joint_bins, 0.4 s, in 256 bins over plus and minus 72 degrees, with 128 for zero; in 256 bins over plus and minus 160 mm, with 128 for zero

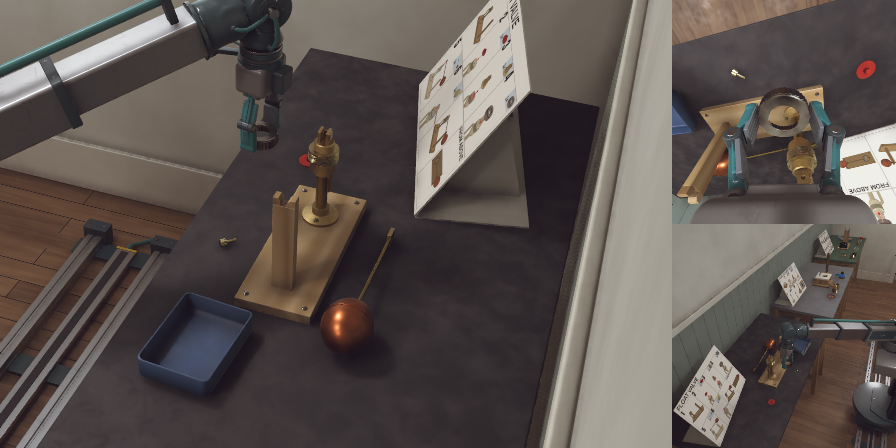R joints -43 106 180 183 0 -106 -127, 626 540 160, 0 0 -100, 18 98 0, 57. Torso joints 488. Camera 1102 -753 1092, -20 75 -63, 95 30 5

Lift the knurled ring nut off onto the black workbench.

127 121 119 119 128 135 158 125 128
